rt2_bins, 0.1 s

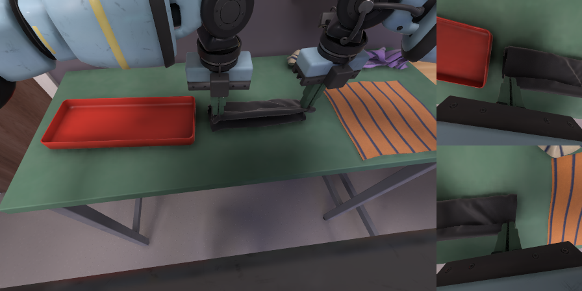R 517 -251 70, 5 0 -100, 8 -100 0, 3. L 520 -45 72, 6 0 -100, -8 -100 -1, 2. Base. Head -7 56. Camera 213 -8 382, 55 -7 -83, -12 -99 0

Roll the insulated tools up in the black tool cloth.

0 125 129 125 127 127 140 242 125 128 125 128 127 113 255 128 128 128 128 128
